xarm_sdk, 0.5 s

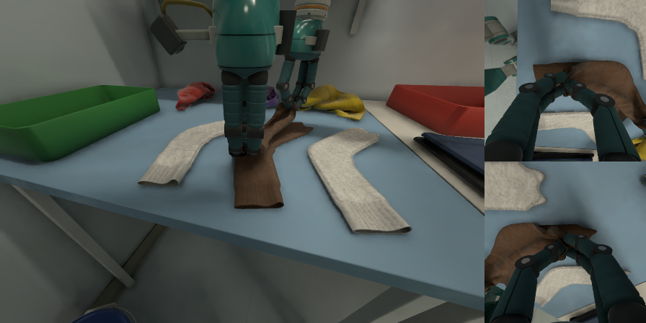R 511 -273 67, -1 6 -100, 23 -97 -6, 0, tips 0 -7 146, 12 5 148, -12 6 147. L 366 -101 69, 7 -3 -100, 92 -38 8, 0, tips 0 7 147, 12 -4 148, -12 -6 147. Base. Head -20 35. Camera 182 -30 176, 77 -28 -58, -34 -94 0
right.set_servo_cartesian([510.9, -273.2, 67.4, -176.6, 0.0, 13.3])
right.set_gripper_position(0)
right.move_thumb(0.0, -7.1, 146.0)
right.move_index(11.5, 4.7, 147.8)
right.move_middle(-11.5, 5.9, 147.1)
left.set_servo_cartesian([365.6, -101.0, 68.7, 175.7, 0.1, 67.5])
left.set_gripper_position(0)
left.move_thumb(0.0, 7.4, 146.6)
left.move_index(11.5, -4.3, 148.1)
left.move_middle(-11.5, -5.7, 147.3)
base.move(0.0, 0.0, 0.0)
head.move(-20.0, 35.5)

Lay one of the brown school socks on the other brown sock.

right.set_servo_cartesian([499.1, -283.7, 33.6, -176.5, 0.0, 13.3])
right.move_thumb(0.0, 11.3, 136.4)
right.move_index(11.5, -11.6, 140.0)
right.move_middle(-11.5, -7.8, 140.6)
left.set_servo_cartesian([354.4, -110.0, 34.7, 175.7, 0.2, 67.4])
left.move_thumb(0.0, -11.5, 137.2)
left.move_index(11.5, 11.2, 140.5)
left.move_middle(-11.5, 8.1, 140.4)
base.move(0.2, 0.0, 0.0)
